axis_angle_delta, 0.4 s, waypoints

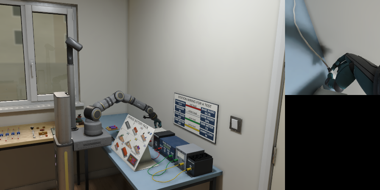R 678 60 77, 2 -26 -96, 96 27 -6, 3, tips 15 27 90, 16 48 92, 5 38 54. Base. Camera -392 -1674 760, 45 87 -18, 89 -46 2

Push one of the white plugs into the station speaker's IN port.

position: -3.1 0.1 3.4; rotation: -0.07 0.63 0.77 21.2; gripper: 0.0; thumb: 0.1 0.8 -0.3; index: 0.2 -0.8 -0.4; middle: 0.0 0.0 -0.1
base: 0.0 0.0 0.0
